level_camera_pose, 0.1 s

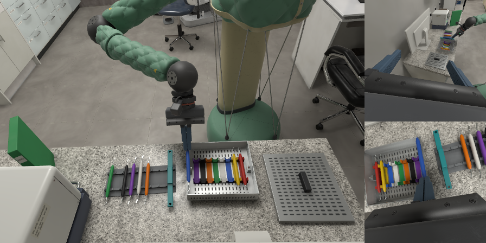R -31 566 403, 0 83 -56, -100 -1 -1, 0. L 641 200 341, -86 37 -36, -25 31 92, 110. Base. Camera 643, -6 75 66, 100 8 0
R492641351500583444400499499000 L660550335414537464475531592110 B500500500

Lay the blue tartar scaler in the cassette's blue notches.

R503641351500583444400499499000
